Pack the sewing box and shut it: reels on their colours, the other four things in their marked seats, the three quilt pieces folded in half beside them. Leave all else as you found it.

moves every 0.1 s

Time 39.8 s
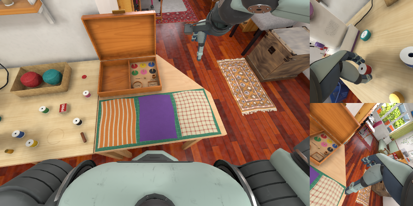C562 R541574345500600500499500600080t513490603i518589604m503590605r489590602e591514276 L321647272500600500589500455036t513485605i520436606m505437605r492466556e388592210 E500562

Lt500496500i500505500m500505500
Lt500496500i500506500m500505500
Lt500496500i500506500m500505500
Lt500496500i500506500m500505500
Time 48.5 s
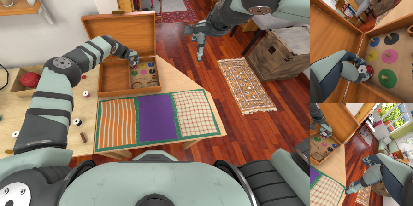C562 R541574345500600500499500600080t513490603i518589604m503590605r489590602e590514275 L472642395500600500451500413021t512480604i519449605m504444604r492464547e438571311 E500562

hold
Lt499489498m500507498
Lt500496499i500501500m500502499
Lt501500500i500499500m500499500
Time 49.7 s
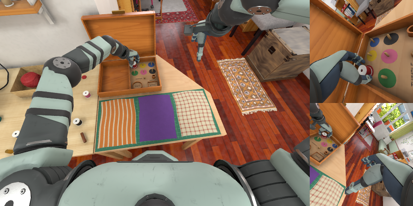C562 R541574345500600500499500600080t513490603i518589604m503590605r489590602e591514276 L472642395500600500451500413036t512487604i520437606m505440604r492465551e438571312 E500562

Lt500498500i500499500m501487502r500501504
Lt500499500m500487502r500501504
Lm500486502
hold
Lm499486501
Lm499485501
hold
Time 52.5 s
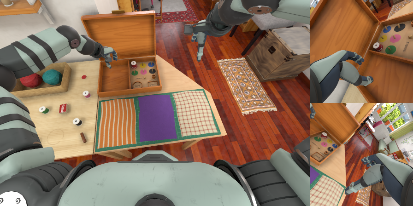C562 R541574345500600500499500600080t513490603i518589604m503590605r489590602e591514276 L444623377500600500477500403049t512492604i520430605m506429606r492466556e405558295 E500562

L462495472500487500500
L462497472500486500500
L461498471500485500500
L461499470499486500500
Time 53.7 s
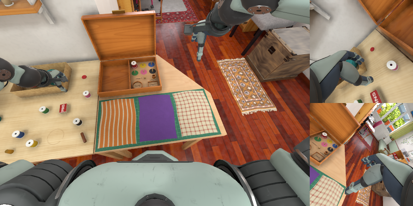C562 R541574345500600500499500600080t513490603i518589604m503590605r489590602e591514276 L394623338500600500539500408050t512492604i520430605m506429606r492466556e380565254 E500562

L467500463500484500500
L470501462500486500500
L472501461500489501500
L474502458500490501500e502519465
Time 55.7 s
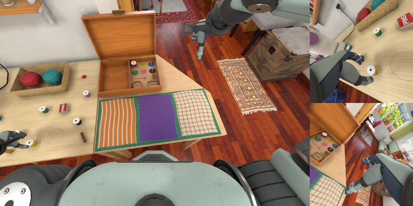C562 R541574345500600500499500600080t513490603i518589604m503590605r489590602e591514277 L364636276500600500580500440050t512492604i520430605m506429606r492466556e393574195 E500562

hold
hold
L502499500
L502499501
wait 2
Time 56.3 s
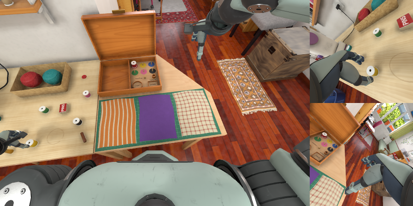C562 R541574345500600500499500600080t513490603i518589604m503590605r489590602e591514276 L364636276500600500580500440050t512492604i520430605m506429606r492466556e393573196 E500562

L501499499
hold
L501504499
L500514499500500501500
L499521499
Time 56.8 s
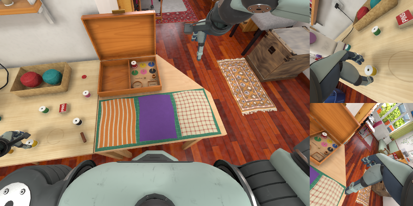C562 R541574345500600500499500600080t513490603i518589604m503590605r489590602e591514277 L364640276500600500580500440050t512492604i520430605m506429606r492466556e393574196 E500562

L499522500
L500517500500499500500
L500508499
hold
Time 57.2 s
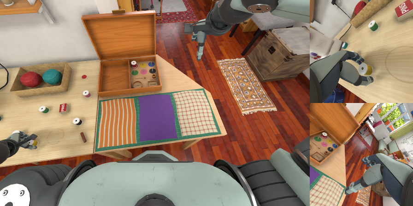C562 R541574345500600500499500600080t513490603i518589604m503590605r489590602e591514276 L364647276500600500581500441050t512492604i520430605m506429606r492466556e392577196 E500562

hold
Lt500497500i500502500m500502500
Lt500494500i500505500m500505500
Lt500494500i500505500m500505500
Lt500495500i500505500m500505500
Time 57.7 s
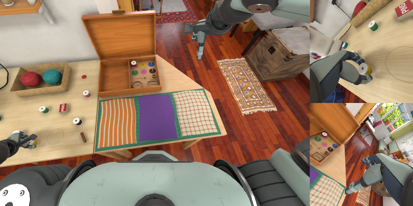C562 R541574345500600500499500600080t513490603i518589604m503590605r489590602e591514276 L364647276500600500581500441040t512487604i520434605m506434606r492466556e392577196 E500562

Lt500496500i500505500m500506500
Lt500496500i500505500m500506500
Li500505500m500506500
Lt500496500i500505500m500506500
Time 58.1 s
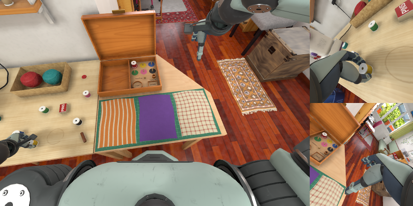C562 R541574345500600500499500600080t513490603i518589604m503590605r489590602e591514277 L364646276500600500581500441029t513483604i520440605m506441606r492466556e392577196 E500562

Lt500496500i500505500m500506500
Lt500496500i500505500m500506500
Lt500501500i500505500m500500499
Lt500496499i500501499m500503498
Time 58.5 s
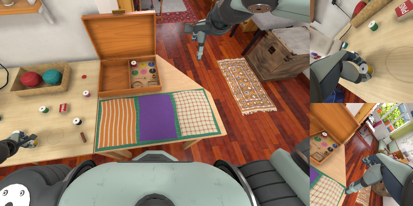C562 R541574345500600500499500600080t513490603i518589604m503590605r489590602e591514277 L364646276500600500581500441026t512483605i520445606m506444606r492466556e392577196 E500562

Lt501489498i500502499m499505498r500500498
Lt501485497i499504499m499507498
Lt501489498i499504499m500505499r500500497
Li499505499m500506498
Lr500500498
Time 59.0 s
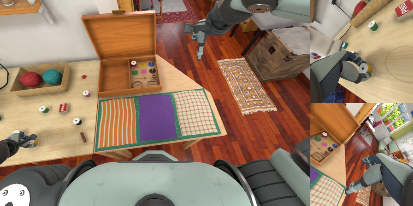C562 R541574345500600500499500600080t513490603i518589604m503590605r489590602e591514277 L364646276500600500581500441024t513481604i520444605m505444606r492466552e392577196 E500562

Lt500489498r500500498
Lr500500498
L501497499r500500498
L501489499t501488497i499506498m500507498r500500498
L501480500r500500498
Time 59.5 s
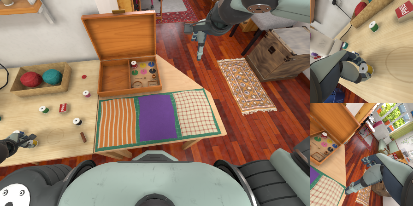C562 R541574345500600500499500600080t513490603i518589604m503590605r489590602e591514276 L364645276500600500581500441024t513481605i520444605m505444605r492466550e393576196 E500562

L502469503r500499498
L504462509500501500500t501487497
L509468521500505500500
L513478534499509500500t501485496i499506498m500507497r499499499
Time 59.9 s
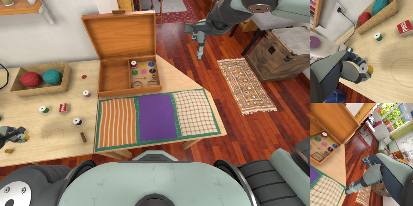C562 R541574345500600500499500600080t513490603i518589604m503590605r489590602e591514277 L365631281500600500579500438023t513481604i520444605m505445606r492465548e389572200 E500562

L516487542499511500500
L518491545500511500500
L518492545501510500500
L519492544500510500500
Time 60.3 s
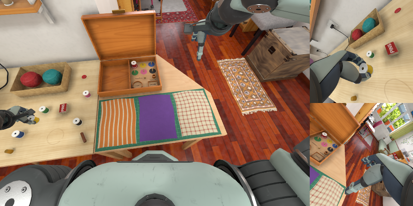C562 R541574345500600500499500600080t513490603i518589604m503590605r489590602e591514276 L372627300500600500568500427023t513480604i519444605m506444605r491464547e382570217 E500562

L521493544500510501500
L523494543501510501500
L526494541501510500500
L529494539500510500500
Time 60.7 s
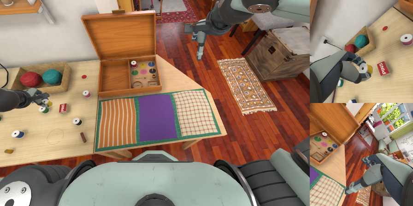C562 R541574345500600500499500600080t513490603i518589604m503590605r489590602e591514276 L382624319500600500556500417023t513480604i519444605m506444605r491464547e378570236 E500562

L531495538500511500500
L533496537501512500500
L535496535501514500500
L536497533500515500500t500486497
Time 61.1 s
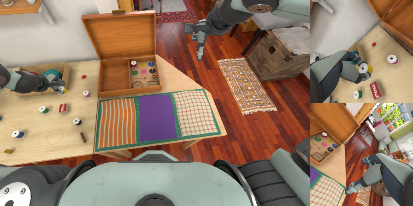C562 R541574345500600500499500600080t513490603i518589604m503590605r489590602e591514276 L395623336500600500540500408023t513480604i519444605m506444605r491464547e380569253 E500562

L537497532500514500500
L539497531501513500500
L540498530501513500500
L540498528500513500500
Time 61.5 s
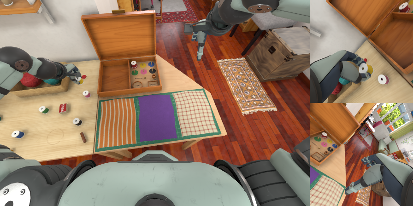C562 R541574345500600500499500600080t513490603i518589604m503590605r489590602e591514276 L412622350500600500520500402023t512480604i519444605m506444605r491464547e385568268 E500562

L540498528500512500500
L541498528500512500500e521501535
L541498528501513500500e522503534
L541499528501513500500
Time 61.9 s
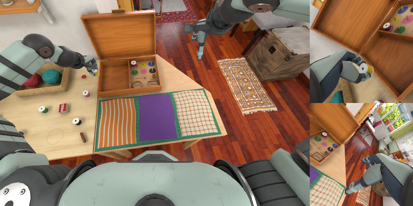C562 R541574345500600500499500600080t513490603i518589604m503590605r489590602e591514275 L429621363500600500502500400023t512480604i519444605m506444605r491464547e393568283 E500562

L541498528501513500500
L540499528500513500500
L540499527500513500500
L541500526501513500500
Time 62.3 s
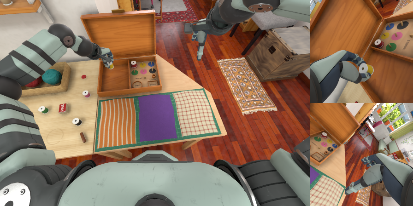C562 R541573345500600500499500600080t513490603i518589604m503590605r489590602e590514275 L446621376500600500482500402023t512480604i519444605m506444605r491464547e405567296 E500562

L541501525501511500500e536504526
L542502524501508500500
L543503523500507500500
L543504523500508500500
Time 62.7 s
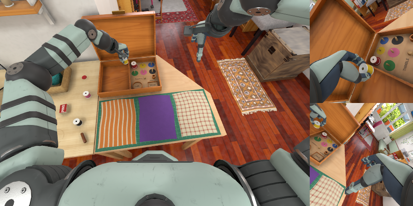C562 R541575345500600500499500600080t513490603i518589604m503590605r489590602e591514276 L464624387500600500468500405023t512480604i519444605m506444605r491464547e422569306 E500562

L544503523501509500500
L542505521501509500500
L534510517501507500500
L524515511501504500500
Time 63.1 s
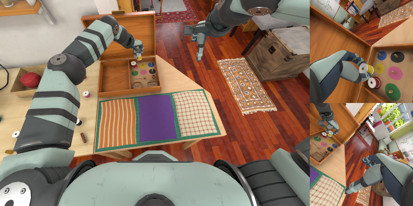C562 R541575344500600500499500600080t513490603i518589604m503590605r489590602e590514275 L481627396500600500456500410023t512480604i519444605m506444605r491464547e445569312 E500562

L512517505501502500500
L503516500
L498510498
hold
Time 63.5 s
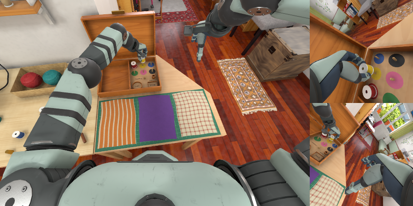C562 R541575344500600500499500600080t513490603i518589604m503590605r489590602e590514275 L485634398500600501455500411023t512480604i519444605m506444605r491464547e453572313 E500562

hold
hold
hold
hold
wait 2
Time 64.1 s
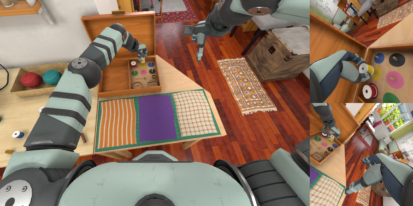C562 R541575344500600500499500600080t513490603i518589604m503590605r489590602e590514275 L485634398500600501455501411023t512480604i519444605m506444605r491464547e453572313 E500562

L499501497
L498503496
L498507496
L498510496
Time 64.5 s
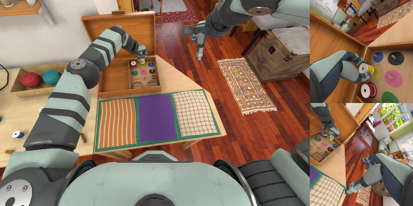C562 R541575344500600500499500600080t513490603i518589604m503590605r489590602e590514276 L484636398500600501455501411023t512480604i519444605m506444605r491464547e451573313 E500562

L499511497
L499511497
L500510497
L499508498
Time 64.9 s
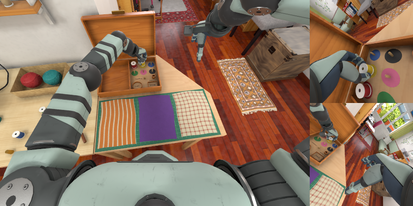C562 R541575344500600500499500600080t513490603i518589604m503590605r489590602e590514276 L484640398500600501455501411023t512480604i519444605m506444605r491464547e451576312 E500562

L500506498
L500504498
L499504497499500500500t500485496i500505499m499506499
hold
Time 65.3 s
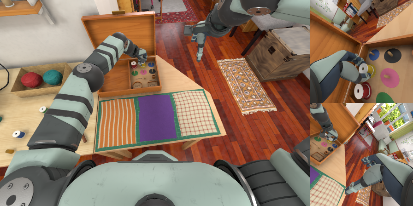C562 R541575345500600500499500600080t513490603i518589604m503590605r489590602e590515276 L484642399500600501455501411023t512481605i520445605m506445605r491464547e453577313 E500562

hold
hold
L498501498t501488497i500504499m500504498
L498499498t500496500i500501500m500501500
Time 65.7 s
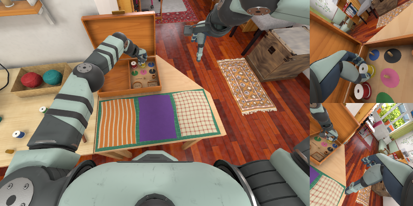C562 R541575345500600500499500600080t513490603i518589604m503590605r489590602e590515276 L484641398500600501454501411023t512481604i520445605m505445606r491464547e453577313 E500562

L498498497t500501500i500499500m500499500
hold
Li500499500m500499500
Lt500501500i500499500m500498500
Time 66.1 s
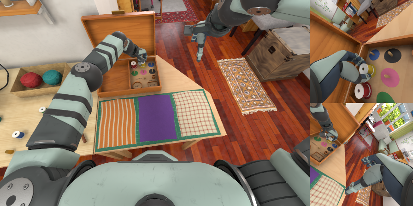C562 R541575345500600500499500600080t513490603i518589604m503590605r489590602e590514276 L484641398500600500455500411027t511483605i520443605m506444606r491464547e452577312 E500562

Lt500503500i500497500m500496500
L499499497t501505500i500494500m499491499r500501502
Lt501503500m499490499r501502505
Lt501500500m499490500r501502505
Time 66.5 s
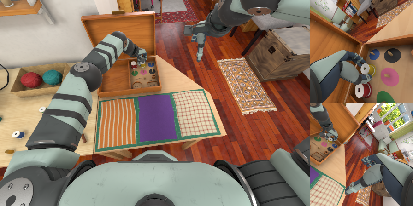C562 R541575345500600500499500600080t513490603i518589604m503590605r489590602e590514276 L484641398500600500455500411035t512486605i520438605m505439604r491465549e452576313 E500562

L499498498r500501505
L499490498m500493501r500500504
L500481498
L500476498m500499500
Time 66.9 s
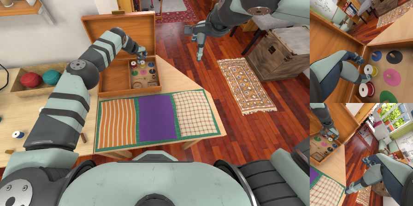C562 R541575345500600500499500600080t513490603i518589604m503590605r489590602e590514275 L484636397500600500455500411038t512485605i520437605m505431605r492466555e450574312 E500562

L500476497m500504500
L499484497e503496500
hold
hold
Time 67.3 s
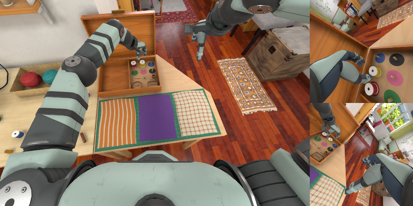C562 R541574345500600500499500600080t513490603i518589604m503590605r489590602e590514275 L484630397500600500455500411036t512485605i520437605m505436605r492466555e450571313 E500562

hold
hold
hold
L499499496
hold
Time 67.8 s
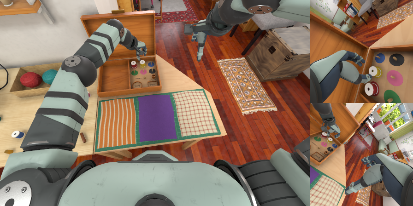C562 R541574344500600500499500600080t513490603i518589604m503590605r489590602e590514275 L484630397500600500455500411036t512485605i520437605m505436605r492466555e449571313 E500562

L499500496
hold
hold
L491497493500498500500t500501500i500498500
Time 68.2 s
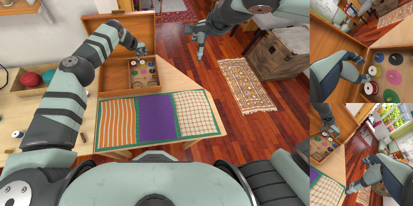C562 R541574344500600500499500600080t513490603i518589604m503590605r489590602e590514275 L484630397500600500455500411036t512485605i520437605m505436605r492466555e448571313 E500562

L482495488500496500500t500504500i500495500m501496500
L471492483500494500500t500507500i500493500m501494500
L464490478500492500500
L459489476500491499500m500497500
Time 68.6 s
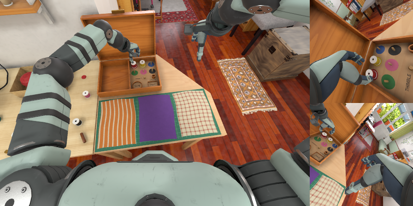C562 R541574344500600500499500600080t513490603i518589604m503590605r489590602e590514275 L473627390500600500463500407047t512491605i520431605m506431605r492466555e430570309 E500562

L458489475500491499500
L458490474500491500500e459500481
L458491474500491500500e462502478
L459494474499490500500e467501478
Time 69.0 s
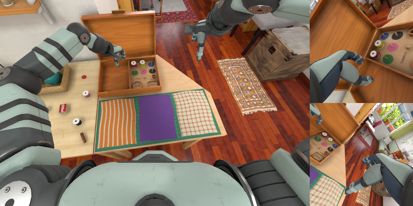C562 R541574345500600500499500600080t513490603i518589604m503590605r489590602e591514275 L454623380500600501476501403050t512492605i520430605m506430605r492466555e410570300 E500562

L459495473499489500500e469500478
L459496473500487500500
L459498473500486500500
L459499472499486500500
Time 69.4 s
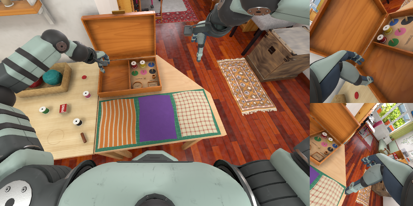C562 R541575345500600500499500600080t513490603i518589604m503590605r489590602e591514276 L436622368500600501495501400050t512492605i520430605m506430605r492466555e397570288 E500562

L459500472499486500500
L459500472500487500500
L459500472500487501500
L460500471500486501500e483504472
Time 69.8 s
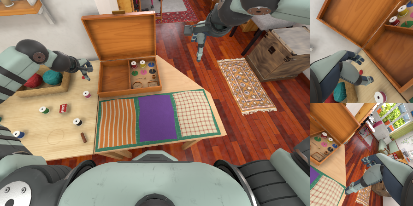C562 R541575345500600500499500600080t513490603i518589604m503590605r489590602e591514276 L418623356500600501515501401050t512492605i520430605m506430605r492466555e388569275 E500562

L460500472500486500500
L459501472499485500500
L459500472499485500500
L460501473500485500500
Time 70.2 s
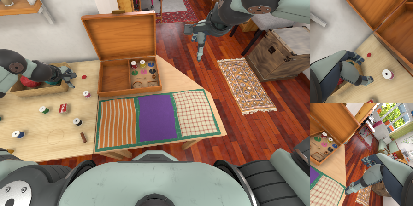C562 R541574345500600500499500600080t513490603i518589604m503590605r489590602e591514276 L401623344500600500536500407050t512492605i520430605m506430605r492466555e382570262 E500562

L461501473500486500500
L461502473500488501500
L460503473500490501500
L459504473500491500500
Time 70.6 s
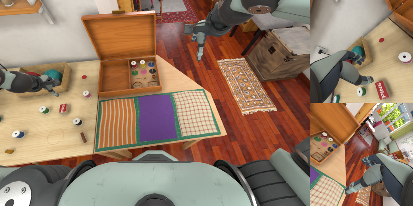C562 R541574345500600500499500600080t513490603i518589604m503590605r489590602e591514276 L383624333500600500553500415050t512492605i520430605m506430605r492466555e379570249 E500562

L459504473500491500500
L459505473500490500500
L462508474500489500500
L471514480500491501500
